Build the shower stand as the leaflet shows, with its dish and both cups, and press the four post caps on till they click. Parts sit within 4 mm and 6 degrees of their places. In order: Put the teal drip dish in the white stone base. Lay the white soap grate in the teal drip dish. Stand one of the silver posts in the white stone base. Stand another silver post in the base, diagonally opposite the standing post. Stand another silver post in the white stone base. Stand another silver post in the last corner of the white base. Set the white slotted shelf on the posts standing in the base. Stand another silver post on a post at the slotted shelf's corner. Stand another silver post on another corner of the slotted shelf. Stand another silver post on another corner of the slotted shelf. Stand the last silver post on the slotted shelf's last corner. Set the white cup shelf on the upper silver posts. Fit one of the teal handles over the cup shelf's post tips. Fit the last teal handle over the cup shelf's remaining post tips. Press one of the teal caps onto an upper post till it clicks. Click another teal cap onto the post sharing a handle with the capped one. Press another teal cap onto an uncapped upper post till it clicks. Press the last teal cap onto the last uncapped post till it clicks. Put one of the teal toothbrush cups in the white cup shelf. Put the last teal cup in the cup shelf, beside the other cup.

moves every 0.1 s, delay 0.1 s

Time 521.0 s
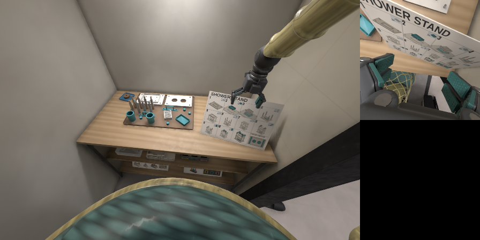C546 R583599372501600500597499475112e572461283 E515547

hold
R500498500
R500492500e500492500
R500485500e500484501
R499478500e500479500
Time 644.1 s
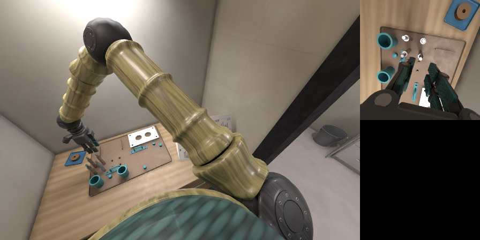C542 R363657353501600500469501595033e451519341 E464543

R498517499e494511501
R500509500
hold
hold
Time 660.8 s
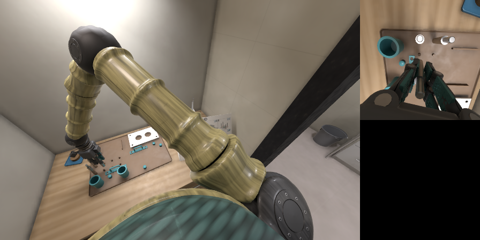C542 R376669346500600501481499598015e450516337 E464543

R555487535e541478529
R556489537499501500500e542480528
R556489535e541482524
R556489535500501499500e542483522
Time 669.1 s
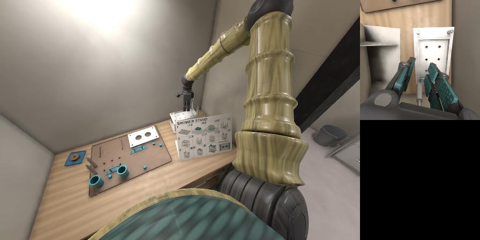C542 R505643437501600500501500600033e561502370 E464543

R438502473500507500500e450491500
R438502471500506501500e450492498
R439503470500507501500e449493496
R441503470500507501500
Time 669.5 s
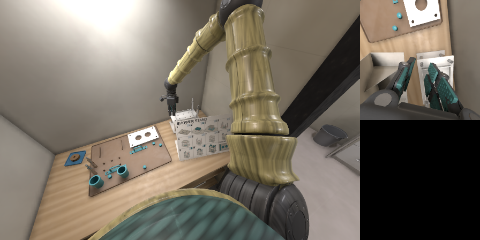C542 R478644425501600500512500599033e538498369 E464543

R442503469500507500500
R441503468500507500500
R441503467500507501500
R442503466500507501500
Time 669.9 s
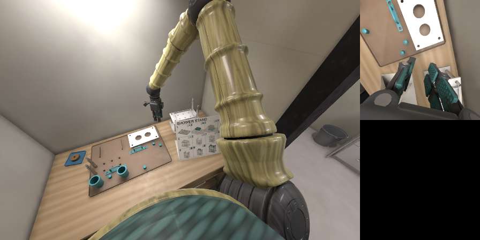C542 R452646412501600500522499598033e514496365 E464543

R443503465499507501500
R444503465499507500500e455502484
R444503464500507500500e455503481
R444504464500508500500
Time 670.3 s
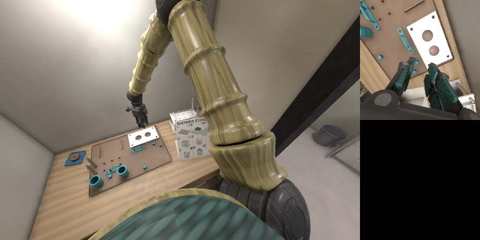C542 R427648396501600500532500595033e493497357 E464543

R444503464500508501500
R444503463500507501500
R444503464500507501500
R444503464500507500500
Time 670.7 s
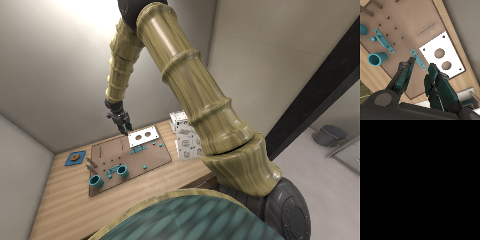C542 R403649380500600500543500590033e473499346 E464543

R444503464500506500500
R444504464500506501500
R444504464500506501500
R444504464500505501500e465518475
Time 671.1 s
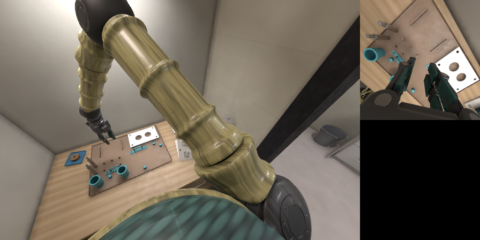C542 R378651365501600500552500586033e455505334 E464543

R444504464500504500500e472522485
R447505466500503500500e481528501
R453508470500502501500e487531509
R467516480e489531510
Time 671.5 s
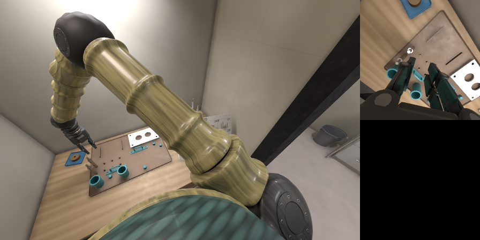C542 R356654350501600500556499583033e445517331 E464543

R481522488e492528510
R491522494e495522509
R498518499e497513505
R501510500e498506502
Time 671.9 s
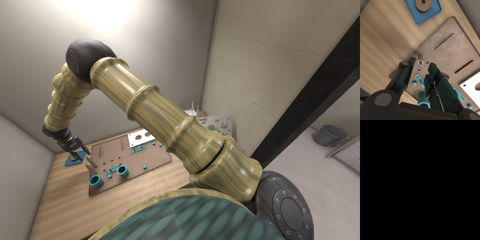C542 R350663346501600500556500583033e442527334 E464543

Re500501500
hold
hold
hold
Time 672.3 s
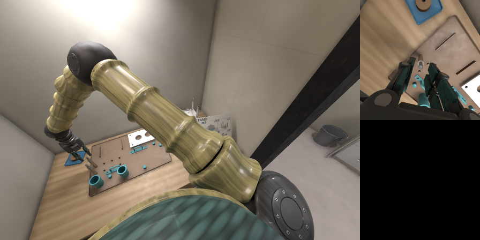C542 R350663346500600500556500583033e442527334 E464543

hold
R501500501
hold
hold
R500508500500501500500
